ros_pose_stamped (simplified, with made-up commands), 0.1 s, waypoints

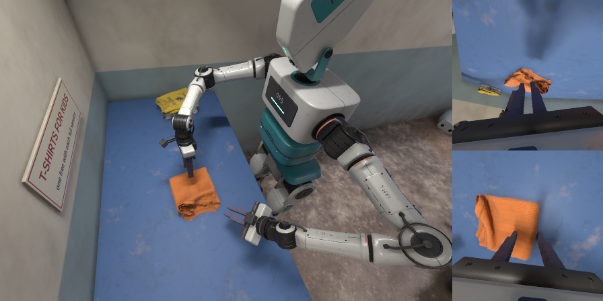R 498 -28 67, -1 14 -99, 8 -99 -14, 56. L 391 226 91, 40 -69 -60, 68 66 -32, 16. Base. Camera 570 531 858, -26 -60 -76, -94 32 8
right_pose: {position: {x: 0.4979, y: -0.0279, z: 0.0670}, orientation: {x: -0.997, y: -0.040, z: 0.001, w: 0.071}}
right_gripper: {position: 0.0564}
left_pose: {position: {x: 0.3912, y: 0.2256, z: 0.0915}, orientation: {x: 0.283, y: 0.849, z: -0.298, w: 0.333}}
left_gripper: {position: 0.0159}
base: {forward: 0.0000, left: 0.0000, turn_left: 0.000}

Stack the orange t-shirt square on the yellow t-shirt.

right_pose: {position: {x: 0.4979, y: -0.0279, z: 0.0630}, orientation: {x: -0.997, y: -0.039, z: -0.007, w: 0.072}}
left_pose: {position: {x: 0.3916, y: 0.2256, z: 0.0910}, orientation: {x: 0.282, y: 0.852, z: -0.292, w: 0.332}}
base: {forward: 0.0002, left: 0.0000, turn_left: 0.000}
